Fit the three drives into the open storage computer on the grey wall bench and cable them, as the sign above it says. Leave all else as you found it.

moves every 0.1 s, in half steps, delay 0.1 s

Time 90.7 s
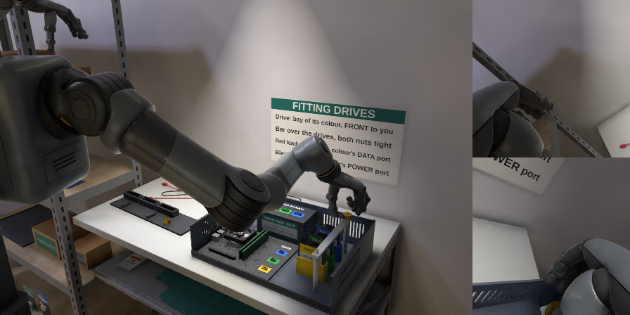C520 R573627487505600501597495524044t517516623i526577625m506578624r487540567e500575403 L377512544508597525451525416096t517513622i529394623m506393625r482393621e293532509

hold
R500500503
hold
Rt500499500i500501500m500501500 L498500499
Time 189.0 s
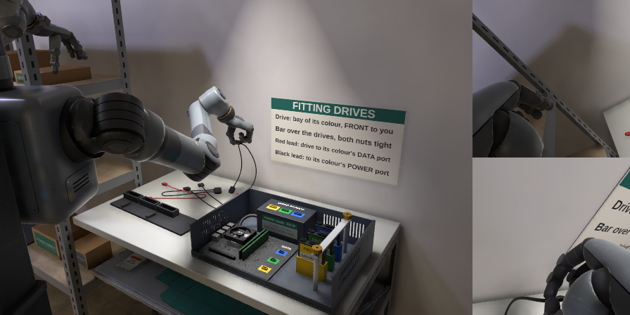C520 R502610588495598519596499529000t518537607i524551609m506544568r487542561e475585484 L375527546504597525464525410096t517513622i529394623m506393625r482393621e289540507

hold
hold
hold
hold
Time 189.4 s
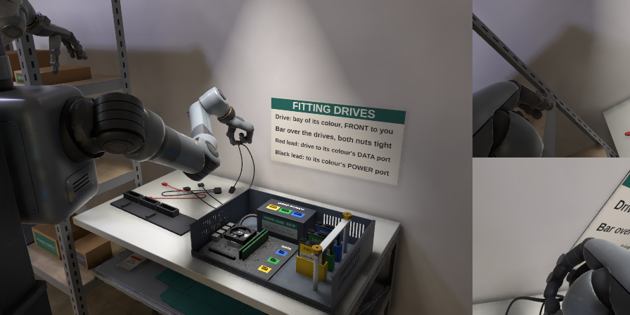C520 R503611589495598519596499529000t518537607i524551609m506544568r487542561e475585485 L375527546504597525464525410096t517513622i529394623m506393625r482393621e289540507

hold
R501498498
hold
R501500498
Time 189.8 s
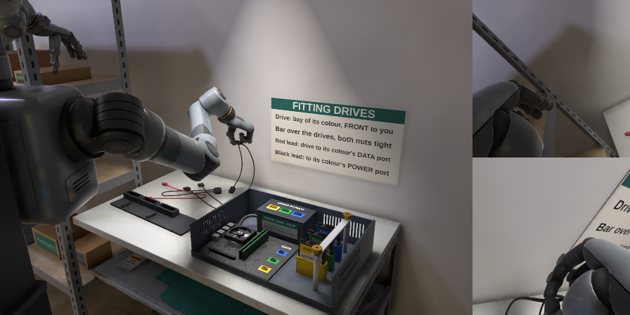C520 R503610589495598519596499529000t518537607i524551609m506544568r487542561e475585485 L375527546504597525464525410096t517513622i529394623m506393625r482393621e289540507

hold
hold
hold
hold
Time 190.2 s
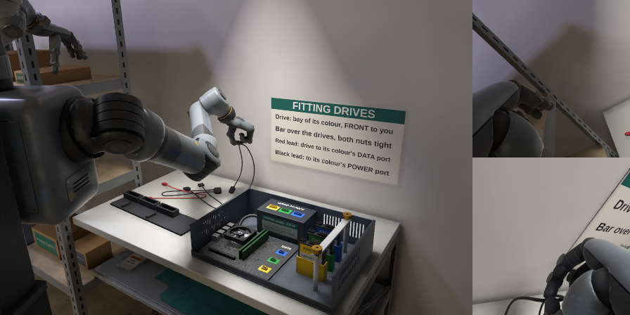C520 R503611589495598519596499529000t518537607i524551609m506544568r487542561e475585484 L375527546504597525464525410096t517513622i529394623m506393625r482393621e289540507

hold
hold
hold
hold
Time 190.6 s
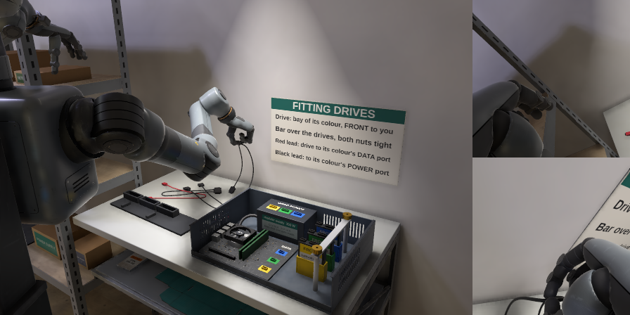C520 R503611589495598519596499529000t518537607i524551609m506544568r487542561e475585484 L375527546504597525464525410096t517513622i529394623m506393625r482393621e289540507

hold
hold
hold
hold
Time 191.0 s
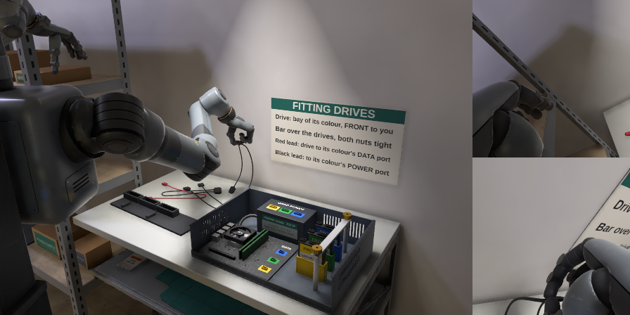C520 R503611589495598519596499529000t518537607i524551609m506544568r487542561e475585484 L375527546504597525464525410096t517513622i529394623m506393625r482393621e289540507

R500494497
R498488496
R497480495
R495474496
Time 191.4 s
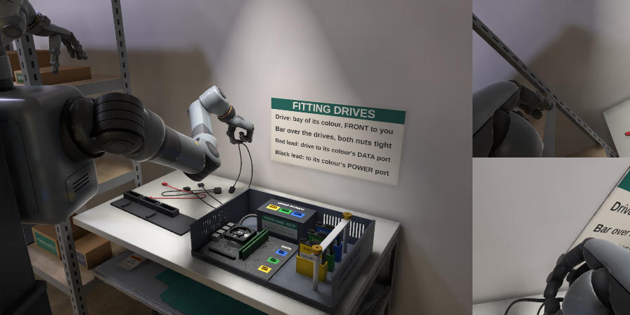C520 R503609588495598519596499528000t518537607i524551609m506544568r487542561e475585484 L375527546504597525464525410096t517513622i529394623m506393625r482393621e289540507

R494468495
R494462492e510488501
R492456491
R492450491
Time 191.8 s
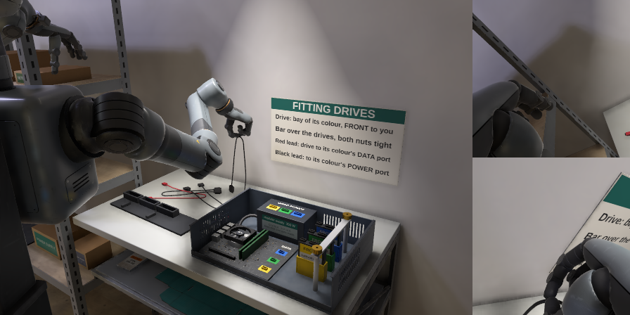C520 R501602587495598519596499528000t518537607i524551609m506544568r487542561e476584484 L375527546504597525464525410096t517513622i529394623m506393625r482393621e289539507

R489448491
R490448494
R491456495
R492462493
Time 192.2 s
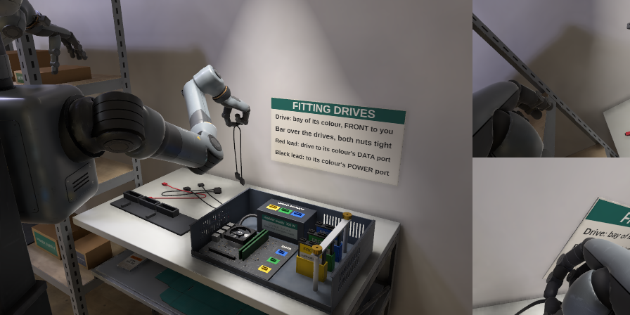C520 R499591585495598519596499528000t518537607i524551609m506544568r487542561e477581486 L375527546504597525464525410096t517513622i529394623m506393625r482393621e289539507

R494468495
R495474496
R496482499
R496488499
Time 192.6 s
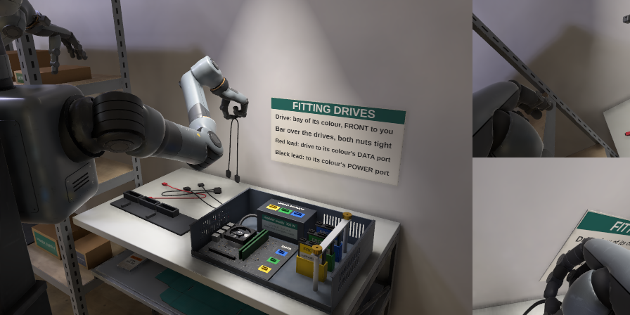C520 R498585584495598519596499529000t518537607i524551609m506544568r487542561e477579487 L375527546504597525464525410096t517513622i529394623m506393625r482393621e289539507

R498494499
hold
hold
hold
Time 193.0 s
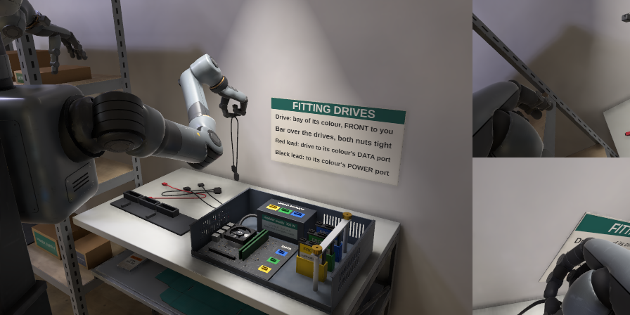C520 R498584584495598519596499529000t518537607i524551609m506544568r487542561e477578488 L375527546504597525464525410096t517513622i529394623m506393625r482393621e289539507

hold
hold
hold
hold
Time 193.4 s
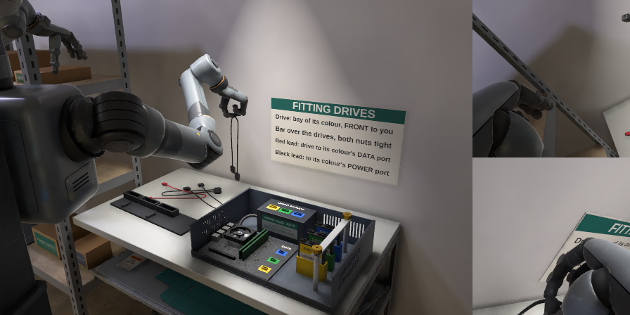C520 R498584584495598519596499528000t518537607i524551609m506544568r487542561e477578488 L375527546504597525464525410096t517513622i529394623m506393625r482393621e289539507

hold
hold
hold
hold
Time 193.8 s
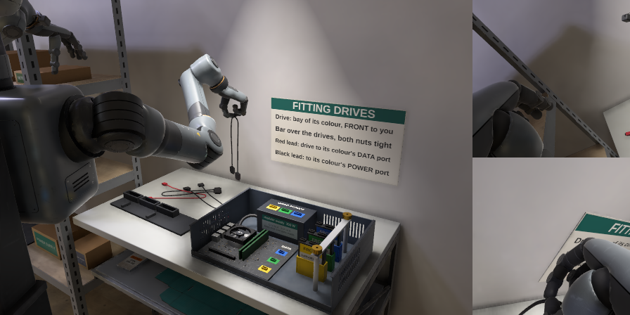C520 R498584584495598519596499528000t518537607i524551609m506544568r487542561e477578488 L375527546504597525464525410096t517513622i529394623m506393625r482393621e289539507

hold
hold
hold
hold
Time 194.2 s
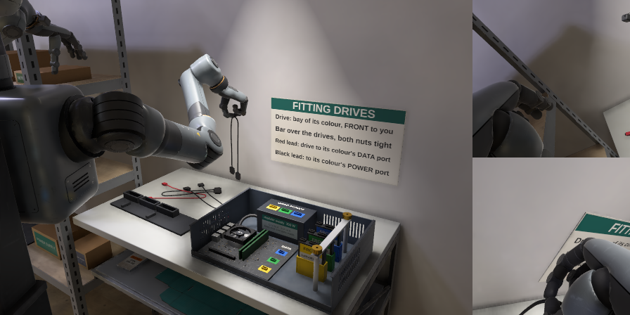C520 R498584584495598519596499528000t518537607i524551609m506544568r487542561e477578488 L375527546504597525464525410096t517513622i529394623m506393625r482393621e289539507

R495500496498496499500
R491500492498494499500
R485500487497490497500
R479498485497486497500
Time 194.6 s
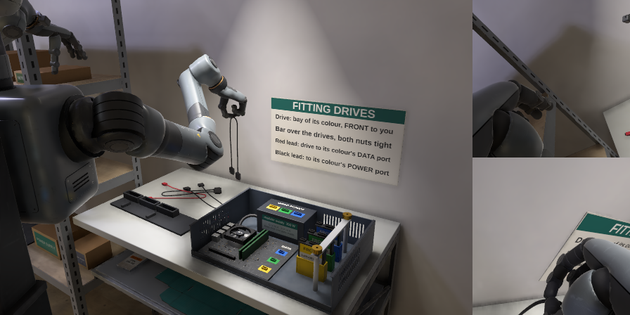C520 R496584583495598518595499532000t518537607i524551609m506544568r487542561e477579487 L375527546504597525464525410096t517513622i529394623m506393625r482393621e289539507

R471500478494480498500
R465500473494476498500
R459500468494472495500
R453498465494468495500
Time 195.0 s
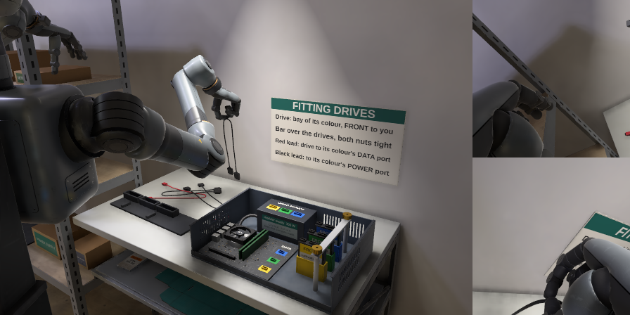C520 R490584578496599514589498546000t518537607i524551609m506544568r487542561e478583484 L375527546504597525464525410096t517513622i529394623m506393625r482393621e289539507

R450502462491466495500
R450506462491466495500e511518478
R449514464491468495500t500503499e511518475
R451524465493470496500i500496498
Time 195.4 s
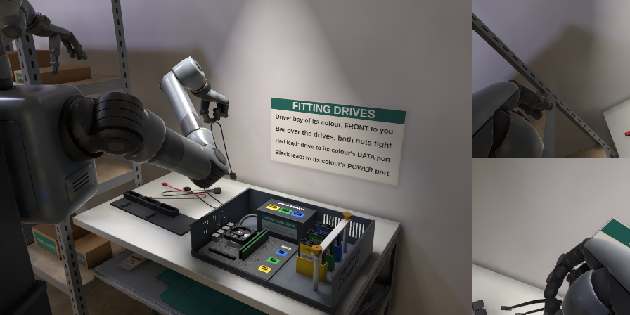C520 R479584570497600507574497567000t518537607i524551609m506544568r487542561e480588479 L375527546504597525464525410096t517513622i529394623m506393625r482393621e289539507

R453534465493472496500i500497498
R458542463493476496500
R462552459494480498500
R465560454496484499500
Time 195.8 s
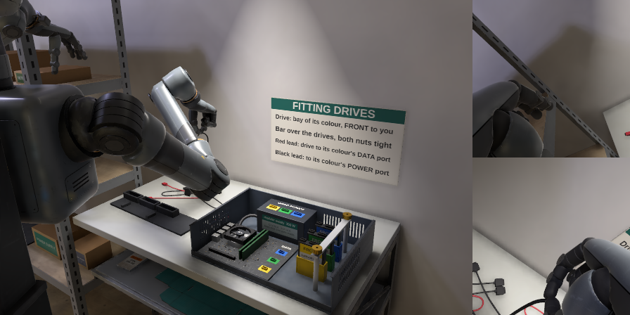C520 R469592562500600502560499580000t518537608i524551610m506544568r487542561e481593472 L375527546504597525464525410096t517513622i529394623m506393625r482393621e289539507

R468568451497490500500
R472572447497494500500
R474574441
R477574435500498500500e507532421
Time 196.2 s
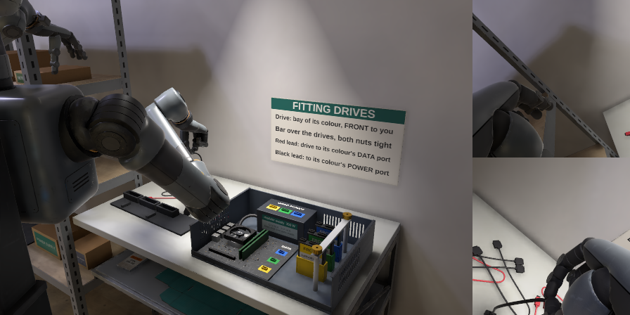C520 R462609549500600500554500584000t518537607i524551610m506544568r487542561e481604456 L375527546504597525464525410096t517513622i529394623m506393625r482393621e289539507

R478574431500498500500
R479572429
R478572428
R479572429
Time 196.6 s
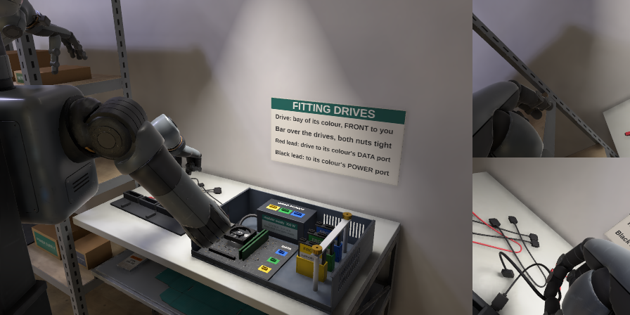C520 R457623536500600500553500585000t518537607i524551610m506544568r487542561e481608442 L375527546504597525464525410096t517513622i529394623m506393625r482393621e289539507

R478572431
R478572431
R478570431e502494425
R481568433
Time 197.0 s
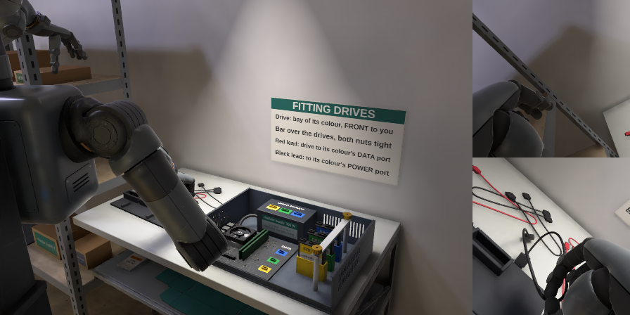C520 R452638521500600500553500585000t518537607i524551610m506544568r487542561e480610424 L375527546504597525464525410096t517513622i529394623m506393625r482393621e289539507

R481562439
R482556445
R485548453
R489540461
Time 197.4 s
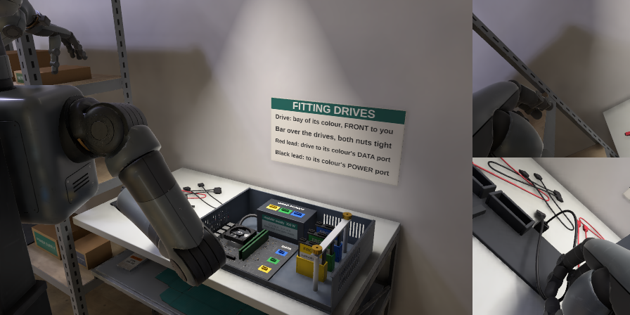C520 R448651508500600500553500585000t518537607i524551610m506544568r487542561e480608410 L375527546504597525464525410096t517513622i529394623m506393625r482393621e289540507

R491530468
R494520476
R496514486
R497510492
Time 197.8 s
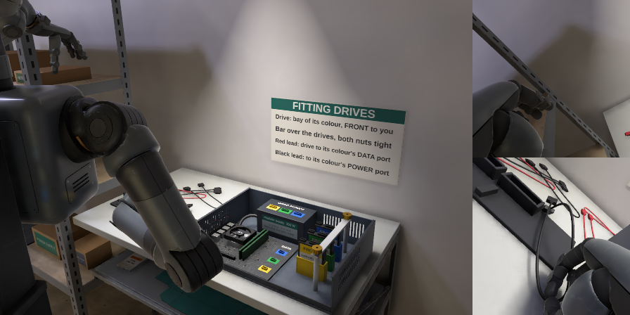C520 R446657502500600500553500585000t518537607i524551610m506544568r487542561e479606403 L375527546504597525464525410096t517513622i529394623m506393625r482393621e289540507

R498504496
hold
hold
hold
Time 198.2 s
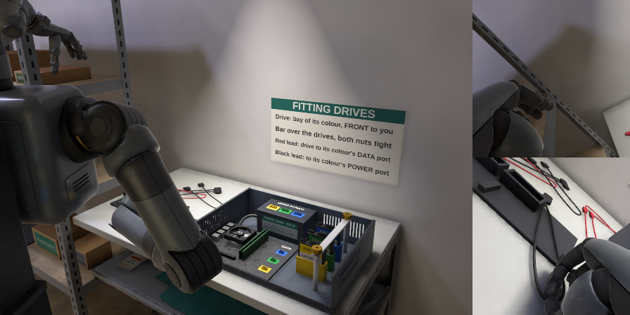C520 R446658501500600500553500585000t518537607i524551610m506544568r487542561e478606402 L375527546504597525464525410096t517513622i529394623m506393625r482393621e289540507

R500500500
Re487504494
Re468510483
Re460512479
hold
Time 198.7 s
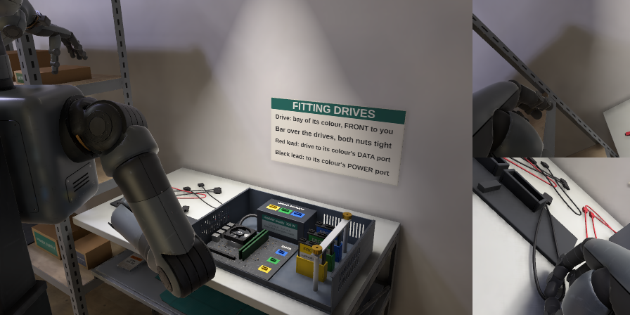C520 R446658501500600500553500585000t518537607i524551610m506544568r487542561e475607401 L375527546504597525464525410096t517513622i529394623m506393625r482393621e289539507

hold
hold
R500496500
R500494500t500501499i500499498m500500501r500499501
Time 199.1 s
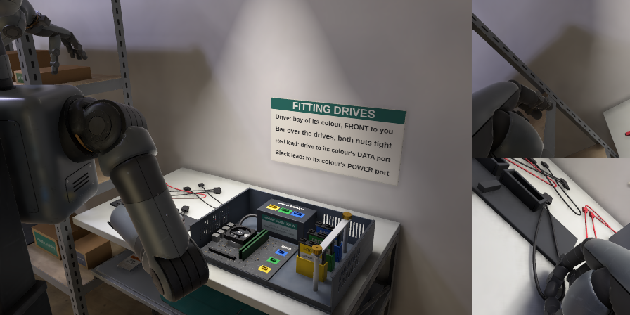C520 R446658501500600500553500585000t518537607i524551610m506544568r487542561e472608399 L375527546504597525464525410096t517513622i529394623m506393625r482393621e289539507

Rt499497500i500505499m500500504r500499504
R500494500t499494500i501510499m500500506r500499505
R500476500t499493500i501511500r500499505
R502454504500498500500m500500503
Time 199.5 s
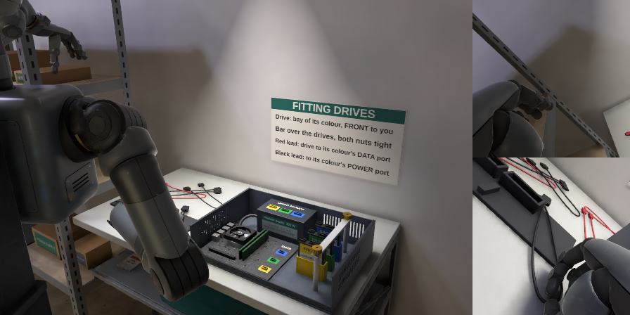C520 R446656501500600500553500585000t517534607i525557608m506544573r487540565e472608399 L375527546504597525464525410096t517513622i529394623m506393625r482393621e289539507

R507436522500494500500t500498500
R513428540500490500500
R517426554500484500500
R520428562500482500500
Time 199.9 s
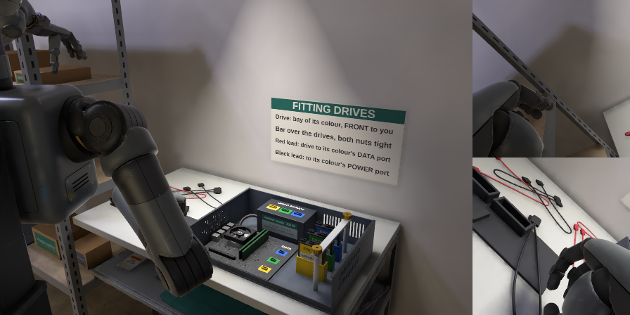C520 R448642507500600500548500588006t517531607i525562609m506544575r487540567e474609404 L375527546504597525464525410096t517513622i529394623m506393625r482393621e289539507

R523428568498482499500
R524430571500480500500
R524434573500480500500e529492583
R525438575500480500500e529486586
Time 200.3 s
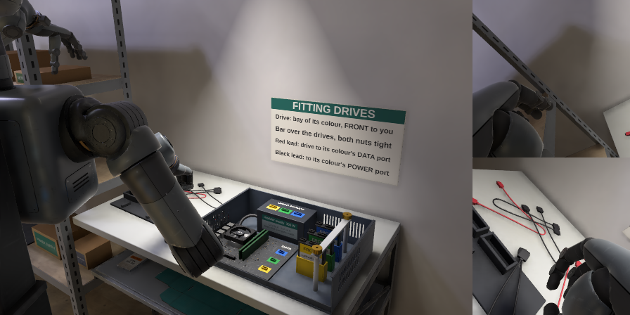C520 R453627522500600500535500594006t517531607i525562609m506544575r487540567e478610420 L375527546504597525464525410096t517513622i529394623m506393625r482393621e289539507

R527440576500478500500
R525446572500478500500
R521454561500484500500
R515466544502488501500
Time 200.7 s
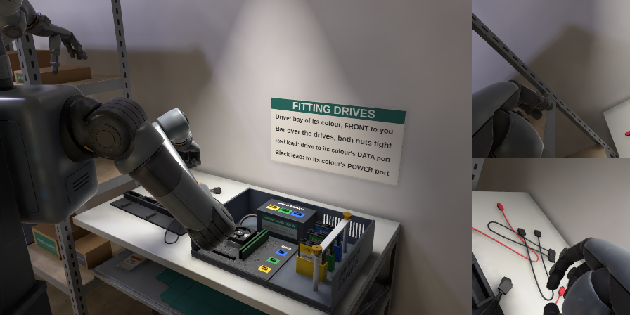C520 R459615538500600499520501598006t517531607i525562609m506544575r487540567e484607438 L375527546504597525464525410096t517513622i529394623m506393625r482393621e289539507

R507482522
R503494505
hold
R501500498
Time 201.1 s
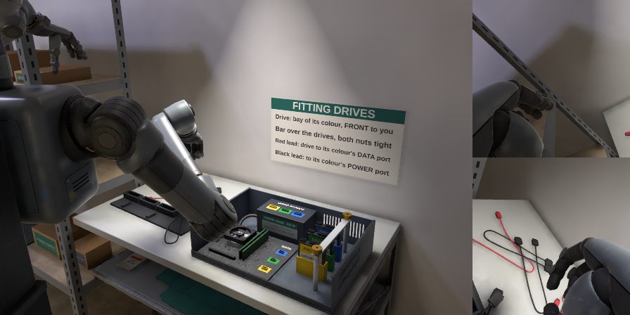C520 R460612542500600500516500599006t517531607i525562609m506544575r487540567e485605444 L375527546504597525464525410096t517513622i529394623m506393625r482393621e289539507

R500498500 L500498500
R499490502e500490500 L500490500e500490500
R500476500e500474500 L500474500e500474500
R498464499e501462498 L498464499e500464500
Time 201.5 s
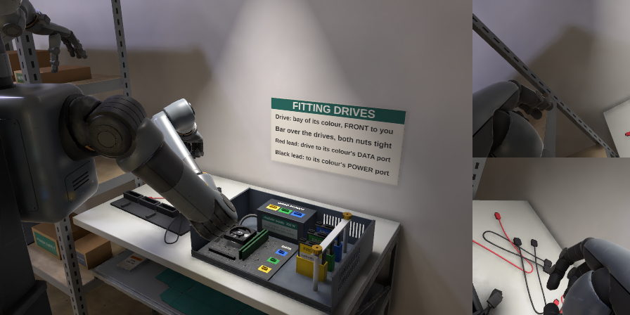C520 R460610542500600500516500599006t517531607i525562609m506544575r487540567e485604444 L375526546504597525464525410096t517513622i529394623m506393625r482393621e289539507

R500466497e501464498 L500466497e498466499
R500478500e500478500 L500478500e498478499
hold
hold
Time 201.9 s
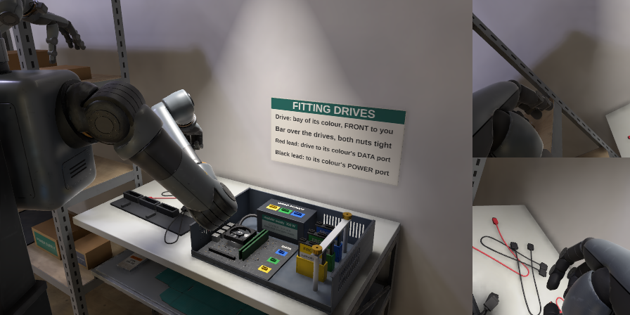C520 R460604542500600500516500599006t517531607i525562609m506544575r487540567e485597444 L375520546504597525464525410096t517513622i529394623m506393625r482393621e289532507

L500500500
hold
hold
B498500495
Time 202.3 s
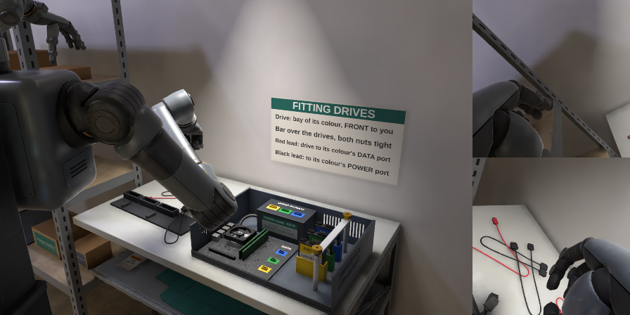C520 R460604542500600500516500599006t517531607i525562609m506544575r487540567e485597444 L375520546504597525464525410096t517513622i529394623m506393625r482393621e289532507

B492500483
B484501465
R504498493 L504498493 B477501448
L506496490 B471502437
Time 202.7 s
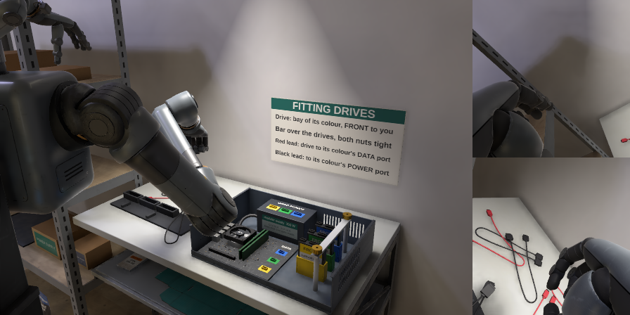C520 R467605533500600499523501597006t517531607i525562609m506544575r487540567e486597436 L382520543506597525459525412096t517513622i529394623m506393625r482393621e292532508

B468502433
L500498497 B468502432
B471502439
B476501449
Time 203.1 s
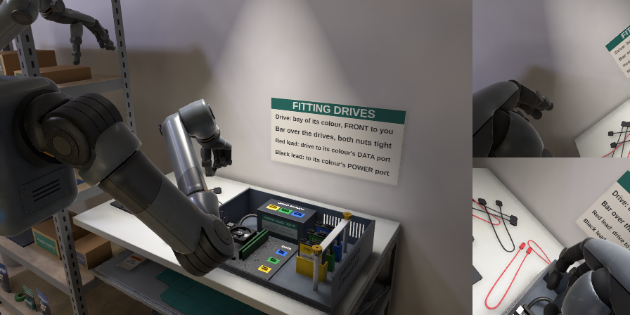C520 R485604500500600500541500591006t517531607i525562609m506544575r487540567e484597403 L403520527510597524442525422096t517513622i529394623m506393625r482393621e308532511

B482501464
L499502504 B491501481
R499502504 B499500491
R498502509 L498502509 B505500487
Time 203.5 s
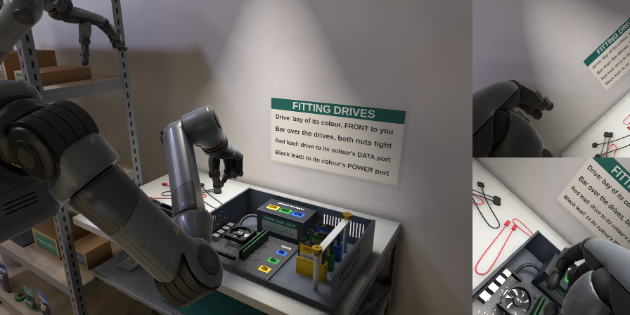C520 R491604484500600500550500587006t517531607i525562609m506544575r487540567e479597384 L412519518513597523435525428096t517513622i529394623m506393625r482393621e318532512

R499502507 B510500470
R503502500 L504502501 B514500453
R507502495500500500500 B518499440
B520499431
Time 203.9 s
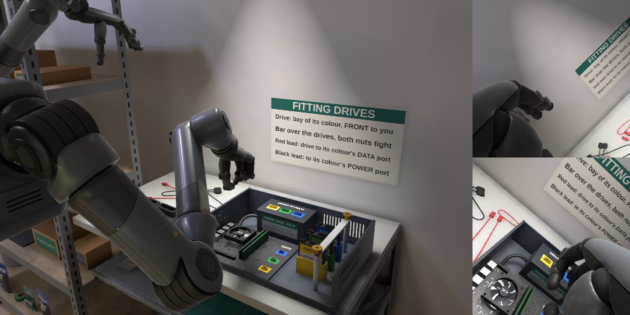C520 R500604478500600500558500582006t517531607i525562609m506544575r487540567e480597380 L425520519515597521429525435096t517513622i529394623m506393625r482393621e328532519

R504500498 L506500500 B521499428
B521499428
L497498500 B521499430
B519499436
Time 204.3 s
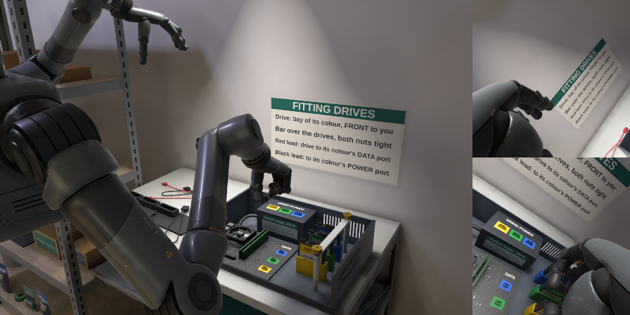C520 R520604457500600500574500568006t517531607i525562609m506544575r487540567e479597366 L456520514519597517416525451096t517513622i529394623m506393625r482393621e360532534

B516499447
R498500499 B512500460
R496498502 B507500476
L490498502
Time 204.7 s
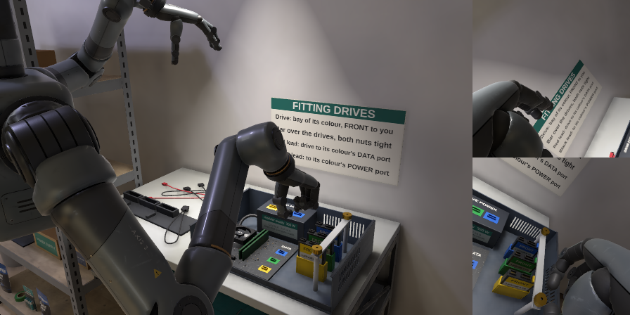C520 R532605440500600500583500556006t517531607i525562609m506544575r487540567e477597355 L476520506521597514410525464096t517513622i529394623m506393625r482393621e387532541

R495496503
R496498502
hold
hold
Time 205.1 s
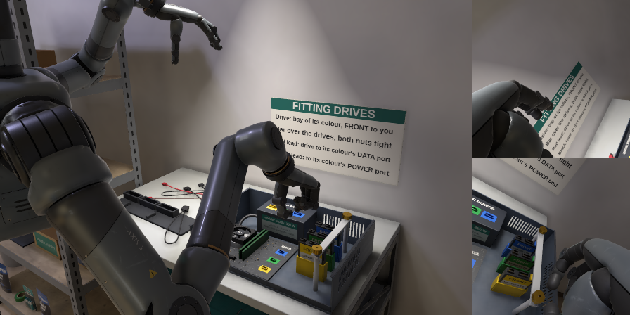C520 R531604440500600500583500556006t517531607i525562609m506544575r487540567e477597355 L475520506521597514410525465096t517513622i529394623m506393625r482393621e388532541

hold
L500500500
hold
hold
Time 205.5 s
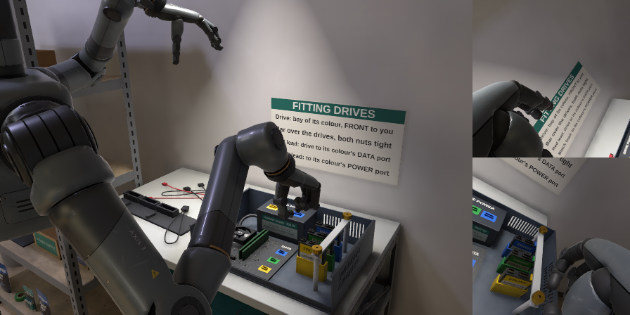C520 R531604440500600500583500556006t517531607i525562609m506544575r487540567e477597355 L476520506521597514410525465096t517513622i529394623m506393625r482393621e388532541

hold
Ri500500501
Rt500496505i500505507m500500505
Rt499484513i501519515m500505524
